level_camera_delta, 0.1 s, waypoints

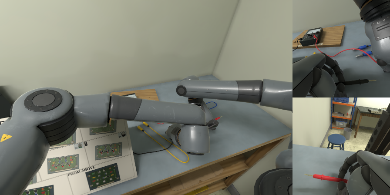R 297 487 397, 44 89 13, 4 13 -99, 0, tips 17 35 108, 24 53 109, 6 44 68, -13 42 61. L 155 489 321, 37 92 15, 58 -11 -81, 0, tips 18 -35 108, 24 -52 109, 6 -44 68, -13 -42 61. Base. Head -18 39. Camera 519, 0 63 78, 100 0 0

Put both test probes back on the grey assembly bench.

R503513500500500500500t501505498i500498499m500500499r500500500 L522518501501500497501t501496498i500504498m500500498r500500498 B500500500 E496500
